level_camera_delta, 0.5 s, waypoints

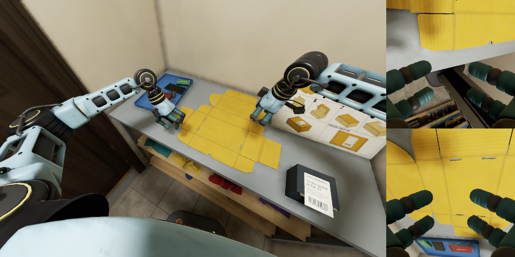R 259 373 362, -6 97 25, -57 17 -80, 38, tips 19 -26 111, 19 28 113, -19 28 113, -19 -28 113. L -76 438 353, 39 89 -22, 78 -45 -44, 38, tips 19 26 111, 19 -28 113, -19 -28 113, -19 28 113. Base. Head 14 52. Camera 1360, 0 79 62, 100 0 0

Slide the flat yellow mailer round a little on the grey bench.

R551549518524400492474t500515495i500485491m500485491r500515491 L512533521500500500473t500485494i500515491m500515491r500485491 B500500500
